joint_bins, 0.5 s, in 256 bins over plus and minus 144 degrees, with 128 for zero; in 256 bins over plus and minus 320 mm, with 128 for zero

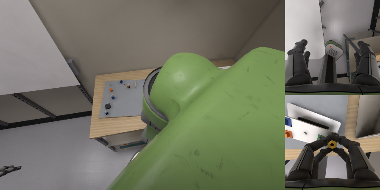R joints 91 -5 47 77 105 165 156, 76 -606 119, 0 0 -100, -79 -62 0, 0, tips 19 -7 146, 18 6 146, -18 6 146, -18 -8 146. L joints 16 -3 75 45 109 161 -146, 515 322 202, 0 0 -100, 52 -85 0, 126, tips 18 74 147, 18 -74 147, -18 -74 147, -18 74 147. Torso joints 803. Base. Head -56 55. Camera 72 -61 779, 32 -47 -82, -83 -56 0

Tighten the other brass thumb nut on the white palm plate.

128 125 134 123 134 122 101 33 128 125 128 128 131 129 128 132 129 128 125 128 128 128 128 128 128 128 128 255 128 128 128 128 128 128 128 128 128 128 128 128 128 128 128 128 128 128
